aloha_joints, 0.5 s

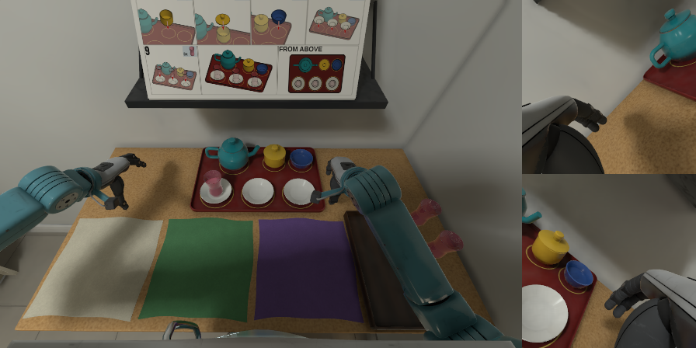R joints 13 16 -23 120 -6 -82 34, 474 -188 115, 15 -1 -99, 98 -13 15, 71, tips 15 4 125, 21 90 125, 5 89 125. L joints 15 60 -29 106 32 -43 36, 493 358 93, 17 -1 -98, -98 9 -17, 96, tips 16 18 119, 21 -111 121, 4 -112 122. Torso joints 366. Base. Head 0 52. Camera 124 0 615, 61 0 -79, 0 -100 0
[0.269, 1.048, -0.501, 1.857, 0.553, -0.746, 0.621, 1.00, 0.016, 0.018, 0.119, 0.021, -0.111, 0.121, 0.004, -0.112, 0.122, 0.230, 0.287, -0.401, 2.086, -0.106, -1.429, 0.599, 0.74, 0.015, 0.004, 0.125, 0.021, 0.090, 0.125, 0.005, 0.089, 0.125, 0.366, 0.000, 0.000, 0.000, 0.001, 0.909]

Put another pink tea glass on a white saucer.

[0.269, 1.048, -0.501, 1.858, 0.553, -0.747, 0.622, 1.00, 0.016, 0.018, 0.119, 0.021, -0.111, 0.121, 0.004, -0.112, 0.122, 0.105, 0.389, -0.149, 2.137, -0.085, -1.458, 0.680, 0.74, 0.015, 0.003, 0.125, 0.021, 0.089, 0.125, 0.005, 0.090, 0.125, 0.366, 0.000, 0.000, 0.000, 0.002, 0.908]
